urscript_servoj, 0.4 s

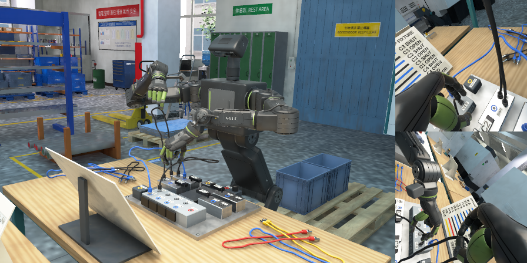R joints 81 34 -53 118 70 -74 25, 453 -9 361, 25 20 -95, 55 77 31, 0, tips 17 34 107, 19 50 108, 7 45 63, -10 43 56, -22 42 51. L joints 86 50 -91 115 72 -50 45, 462 84 175, -12 -21 -97, -86 51 -1, 32, tips 15 -23 124, 23 -71 125, 6 -71 125, -10 -40 66, -21 -39 60. Torso joints 450. Base. Camera 1358 1113 612, -69 -69 -23, -71 70 3
servoj([1.4198, 0.5904, -0.9257, 2.0604, 1.2195, -1.2922, 0.4286]) # right
rq_move(255) # right
set_thumb([0.017, 0.034, 0.107]) # right
set_index([0.019, 0.050, 0.108]) # right
set_middle([0.007, 0.045, 0.063]) # right
set_ring([-0.010, 0.043, 0.056]) # right
set_little([-0.022, 0.042, 0.051]) # right
servoj([1.5050, 0.8661, -1.5827, 2.0085, 1.2528, -0.8813, 0.7842]) # left
rq_move(169) # left
set_thumb([0.015, -0.023, 0.124]) # left
set_index([0.023, -0.071, 0.125]) # left
set_middle([0.006, -0.071, 0.125]) # left
set_ring([-0.010, -0.040, 0.066]) # left
set_little([-0.021, -0.039, 0.060]) # left
set_torso([0.450])
set_base([0.000, 0.000, 0.0000])

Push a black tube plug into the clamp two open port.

servoj([1.4438, 0.5344, -0.9672, 2.0310, 1.1106, -1.3353, 0.5447]) # right
set_thumb([0.018, 0.042, 0.103]) # right
set_index([0.021, 0.042, 0.103]) # right
set_little([-0.021, 0.041, 0.051]) # right
set_index([0.023, -0.070, 0.125]) # left
set_base([0.000, 0.000, -0.0005])
